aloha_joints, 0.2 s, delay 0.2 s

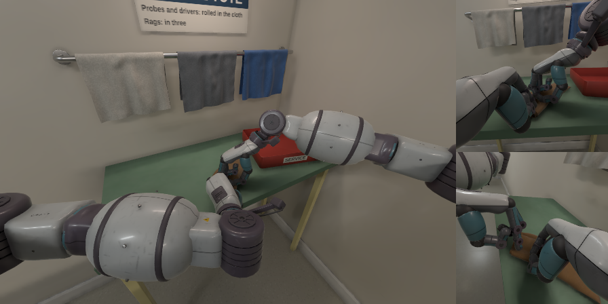R joints 109 59 -75 105 109 -62 -18, 684 -173 13, -26 13 -96, 45 89 0, 0, tips 24 49 134, 28 65 136, 9 56 79. L joints 112 18 -98 129 4 -108 131, 641 -144 30, 55 -34 -76, -82 -41 -41, 0, tips 30 -55 100, 26 -59 153, 8 -54 93. Torso joints 269. Base. Head -17 33. Camera 266 -26 438, 80 -25 -54, -29 -96 0
[1.961, 0.315, -1.702, 2.246, 0.078, -1.890, 2.280, 0.00, 0.030, -0.055, 0.100, 0.026, -0.059, 0.153, 0.008, -0.054, 0.093, 1.910, 1.022, -1.305, 1.831, 1.905, -1.090, -0.323, 0.00, 0.024, 0.049, 0.134, 0.028, 0.065, 0.136, 0.009, 0.056, 0.079, 0.269, 0.000, 0.000, 0.000, -0.297, 0.576]

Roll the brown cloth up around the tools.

[1.945, 0.317, -1.714, 2.238, 0.057, -1.880, 2.284, 0.00, 0.030, -0.055, 0.100, 0.026, -0.059, 0.154, 0.008, -0.054, 0.093, 1.910, 1.021, -1.305, 1.830, 1.905, -1.090, -0.323, 0.00, 0.026, 0.060, 0.128, 0.030, 0.054, 0.129, 0.009, 0.055, 0.080, 0.269, 0.000, 0.000, 0.000, -0.297, 0.575]
